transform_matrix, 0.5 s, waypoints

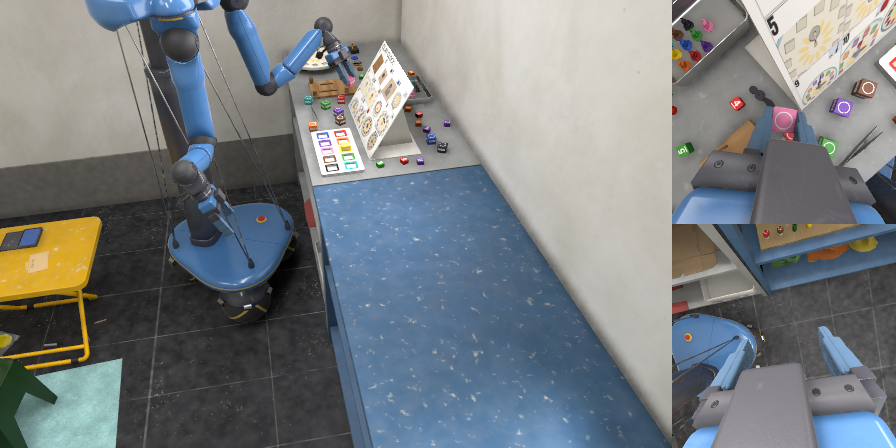R 259 -463 773, 40 16 -90, 38 -93 0, 94. L 461 380 889, 48 -16 -86, -47 -88 -10, 32. Base. Camera 972 -1713 1884, -21 74 -63, 97 24 -4
right matrix: 0.834 0.376 0.404 0.259 0.339 -0.926 0.163 -0.463 0.436 0.001 -0.900 0.773; gripper: 0.094
left matrix: 0.743 -0.467 0.479 0.461 -0.449 -0.879 -0.161 0.380 0.496 -0.095 -0.863 0.889; gripper: 0.032
base: 0.000 0.000 0.000

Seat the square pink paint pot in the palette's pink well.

right matrix: 0.834 0.376 0.404 0.259 0.339 -0.926 0.164 -0.464 0.436 0.001 -0.900 0.773
left matrix: 0.855 -0.197 0.480 0.436 -0.180 -0.980 -0.083 0.245 0.487 -0.016 -0.873 0.886; gripper: 0.000
